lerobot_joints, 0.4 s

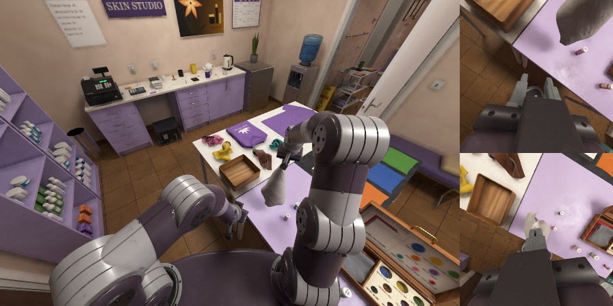R joints 12 24 -2 111 -10 31 18, 490 -299 1207, 26 -15 -95, -38 -93 4, 2. L joints -45 1 75 88 13 -16 0, 345 -82 1023, 41 -33 -85, -54 -84 7, 36. Torso joints 877. Base. Camera 23 -6 1755, 70 -4 -71, -6 -100 0
{"right_j1.pos": 11.6, "right_j2.pos": 23.8, "right_j3.pos": -1.7, "right_j4.pos": 110.6, "right_j5.pos": -10.5, "right_j6.pos": 31.2, "right_j7.pos": 18.3, "right_grip.pos": 2, "left_j1.pos": -45.5, "left_j2.pos": 1.2, "left_j3.pos": 74.6, "left_j4.pos": 87.9, "left_j5.pos": 12.7, "left_j6.pos": -15.6, "left_j7.pos": 0.4, "left_grip.pos": 38, "t1.pos": 876.8, "forward.pos": 0.0, "left.pos": 0.0, "turn_left.pos": 0.0}

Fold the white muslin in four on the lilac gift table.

{"right_j1.pos": 11.6, "right_j2.pos": 21.4, "right_j3.pos": -1.9, "right_j4.pos": 111.0, "right_j5.pos": -12.2, "right_j6.pos": 31.8, "right_j7.pos": 34.4, "right_grip.pos": 0, "left_j1.pos": -48.7, "left_j2.pos": 0.8, "left_j3.pos": 77.9, "left_j4.pos": 88.4, "left_j5.pos": 13.7, "left_j6.pos": -25.9, "left_j7.pos": -1.8, "left_grip.pos": 38, "t1.pos": 876.8, "forward.pos": 0.0, "left.pos": 0.0, "turn_left.pos": 0.0}
